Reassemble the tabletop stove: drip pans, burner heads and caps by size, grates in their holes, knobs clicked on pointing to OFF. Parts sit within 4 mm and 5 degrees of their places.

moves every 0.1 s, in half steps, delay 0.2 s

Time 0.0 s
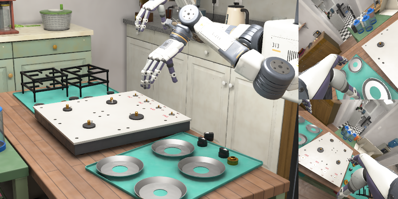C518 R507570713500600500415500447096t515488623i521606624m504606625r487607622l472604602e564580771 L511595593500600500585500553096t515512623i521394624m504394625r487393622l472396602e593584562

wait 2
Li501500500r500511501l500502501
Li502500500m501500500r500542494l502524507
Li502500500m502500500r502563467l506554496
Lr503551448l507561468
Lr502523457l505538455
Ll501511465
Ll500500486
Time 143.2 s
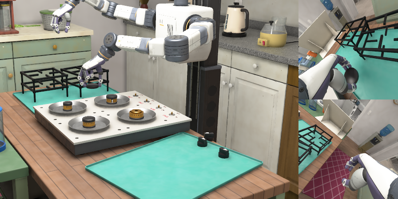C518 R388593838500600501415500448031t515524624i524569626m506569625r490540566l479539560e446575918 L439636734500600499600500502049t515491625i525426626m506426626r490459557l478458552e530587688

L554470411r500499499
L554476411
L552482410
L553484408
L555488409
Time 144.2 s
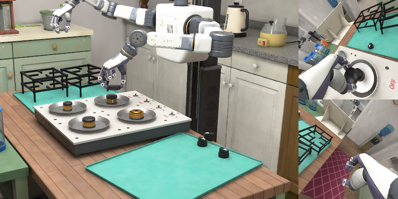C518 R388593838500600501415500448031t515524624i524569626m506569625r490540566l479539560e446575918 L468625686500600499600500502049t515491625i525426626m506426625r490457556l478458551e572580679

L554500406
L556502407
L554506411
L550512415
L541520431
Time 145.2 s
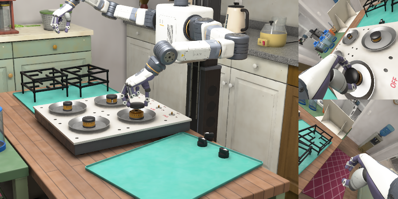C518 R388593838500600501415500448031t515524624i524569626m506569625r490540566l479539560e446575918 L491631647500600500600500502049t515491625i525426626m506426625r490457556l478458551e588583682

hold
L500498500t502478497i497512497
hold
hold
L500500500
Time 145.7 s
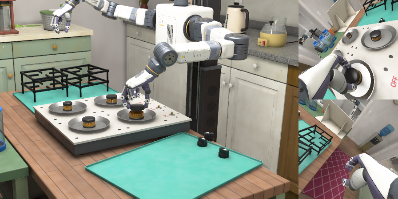C518 R388593838500600501415500448031t515524624i524569626m506569625r490540566l479539560e446575918 L491632647500600499600500502050t515491624i524426626m506426625r490457556l478458551e588583682

L496502500498500499500
L496506500
L497508501
L500510500
L500510500
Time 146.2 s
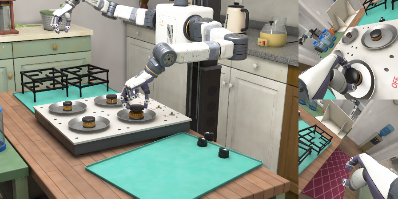C518 R388593838500600501415500448031t515524624i524569626m506569625r490540566l479539560e446575918 L491633647500600499600500502050t516491624i523426625m506426625r490457556l478458551e587583682

L500510500
L500510500
L500506500
L500502500
Lt501478497i499511498
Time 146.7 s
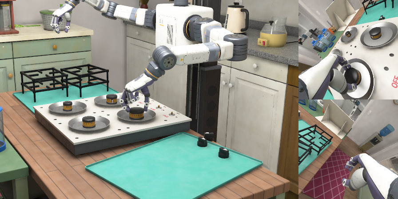C518 R388593838500600501415500448031t515524624i524569626m506569625r490540566l479539560e446575918 L491636647500600499600500502050t516491624i523426625m506426625r490457556l478458551e587584682

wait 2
R499492497t500501500i500499500m500499500 Lt500489499i499506499m500505498
R498482490500498500500 L500496500t500501500i499500500m500501500
R492480467498496499500t500501500 L500490500t500502500i500498500m500498500e503488499
R486486444496492498500 L499478502t500503500i500496500m500496500e502488501
R480496420493490496500 L492462507t500508500i500485500m500485500r500501502l500501501
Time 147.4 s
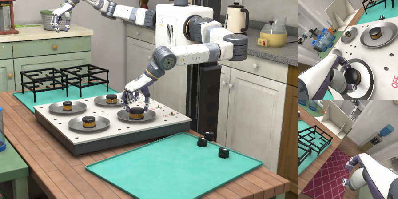C518 R387591838500600501415500447029t515524624i524569626m506569625r490540566l479539560e445574917 L490636647500600499600500502051t515492624i523426626m506426625r490457556l478458551e587584682

R475504404492488498500 L483450516502498501500m500486500r500503503l501502505
R473510394492486498500 L459450537502496501500t500501500m500491500r500502506l500501503
R473512394492486498500 L438462561502496501500t500497500i500498500r500501504l501502503
R473520394491486495500 L424476574504494502500t500496500l501502503
R474526397491486495500 L421486577504492500500r500500502e451494491
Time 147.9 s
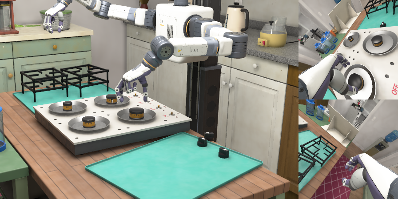C518 R382590816502600495421499439029t515525624i524568626m506568625r490540566l479539560e434573902 L486626651500600499600500504074t515500624i523411626m506411625r490460560l478460555e586581681

R475536400492486498500e474508427 L418494577504494500500r500500502l500500502e440492490
R475544407492488498500 L418498577504494502500r500500502l500500502e438494493
R478556415493490496500 L420500578505492503500r500500502e435498496
R480566425495490497500 L421500581505492503500r500500502e431498499
R483576440496492500500 L419500580504494502500l500499501e425498502
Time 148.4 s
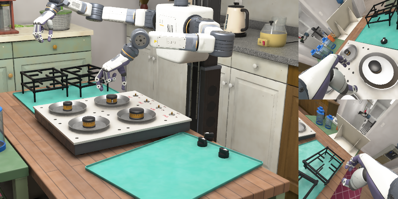C518 R375598788507599489429497430029t515525624i524568626m506568625r490540566l479539560e426575881 L465622671499600503600501510070t516496624i523411626m506411625r490460564l479461558e571580679

R487582455496494500500 L417500579504494502500e420498507
R493578474 L420500578504492502500e416500511
R496568487498498499500 L419500580504492502500e415496517
R498550495 L421500581505494503500e415496522
R501532498 L419500580505494503500e417498527
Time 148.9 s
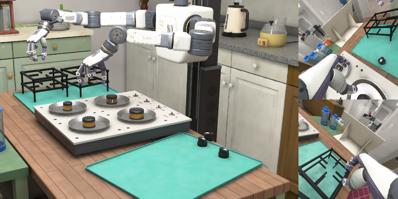C518 R371618773510598486434496425029t515525624i524568626m506568625r490540566l479539560e424583868 L443622693497600506599502516070t515496624i523411626m506411625r490460566l479461560e550579681

R500512500 L420500578503492504500e414500533
L421500577503492504500e415496540
L419500580504494502500
L419502580504494502500
L417498579503492504500
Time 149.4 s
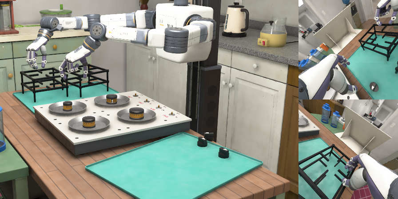C518 R371626772510598485434496425029t515525624i524568626m506568625r490540566l479539560e424587868 L421622715495599510597503523070t515496624i523411626m506411625r490460566l479461560e527578689

L421500577503492504500
L423500577503494504500e426500570
L424502576505494503500e430498577
L433506565504494502500e441502573
L446514553501494503500e452508563
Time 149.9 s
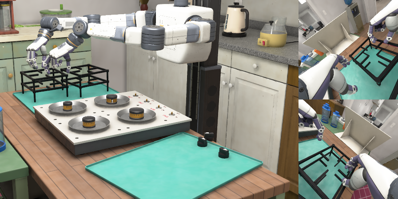C518 R371626772510598486434496425029t515525624i524568626m506568625r490540566l479539560e424587868 L399622736492599513596504529070t515496624i523411626m506411625r490460566l479461560e505579706

L469516531501496503500e474508538
L486518515
L496510503
hold
hold
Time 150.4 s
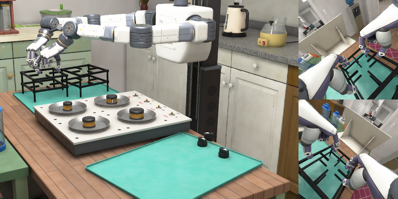C518 R371626772510598485434496425029t515525624i524568626m506568625r490540566l479539560e424587868 L388626748491598515594504533070t515496624i523411626m506411625r490460566l479461560e494580720

hold
R500508500t500505500i500494500m500495500 L498506499t500495500i500503500m500505500
R499514497499500502500 L497514496
R499520497t500505500i500494500m500495500 L499520497t499495500i500503500m500505500
R499522497t500504500i500494500m500495500 L499522497499498502500t499495500i500503500m500505500
R500520500t500504500i500494500m500495500 L501518498t500495500i500503500m500505500
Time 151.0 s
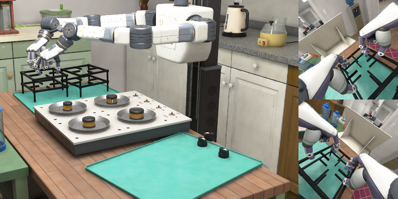C518 R371627772510598485434495425021t515528624i524564626m506565625r490540566l479539560e424588868 L387627748490598515594504533064t516493624i523413626m506415625r490460566l479461560e494581721

R500514500t500504500i500493500m500495500 L500512500t500496500i500503500m500505500
R500508500t500505500i500493499m500495500 L500506500t500496500i500504500m500505500
Rt500505500i500499499m500495500 Lt500496500i500504500m500505500
Rt499500500m500495500 Lt500496500i500504500m500505500
Rm500495500 Lt500496500i500505500m500505500
